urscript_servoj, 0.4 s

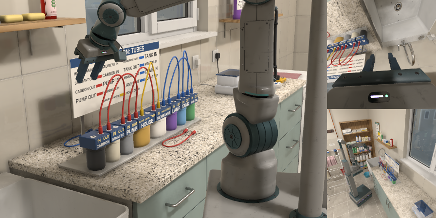R joints 48 -9 46 113 -17 45 42, 506 -48 1291, 47 -32 -82, 56 83 -1, 40. Torso joints 608. Base. Camera 103 1115 1523, 16 -95 -26, -99 -16 -2
servoj([0.8385, -0.1644, 0.8044, 1.9726, -0.2905, 0.7913, 0.7344])
rq_move(163)
set_torso([0.608])
set_base([0.000, 0.000, 0.0000])

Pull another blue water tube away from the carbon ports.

set_base([0.000, 0.000, -0.2182])
